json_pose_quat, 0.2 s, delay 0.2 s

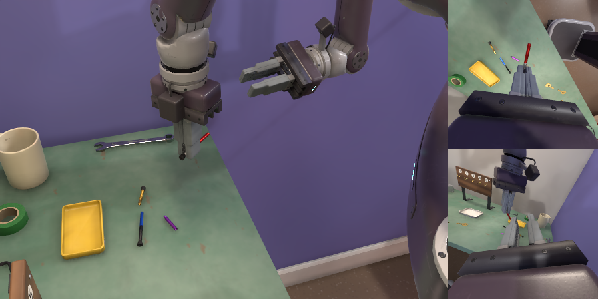R 444 -167 211, 53 85 0, 76 -48 45, 22. L 478 -7 165, 0 -1 -100, -100 7 0, 5. Camera 166 476 614, 36 -70 -62, -89 -46 1
{"right": {"position": [0.444, -0.167, 0.211], "rotation": [0.190, -0.523, -0.475, -0.682], "gripper": 0.022}, "left": {"position": [0.478, -0.007, 0.165], "rotation": [0.003, 0.681, -0.733, 0.004], "gripper": 0.005}}

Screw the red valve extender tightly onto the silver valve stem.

{"right": {"position": [0.444, -0.167, 0.210], "rotation": [0.191, -0.523, -0.475, -0.681]}, "left": {"position": [0.419, 0.009, 0.078], "rotation": [-0.002, 0.893, -0.450, 0.000], "gripper": 0.000}}
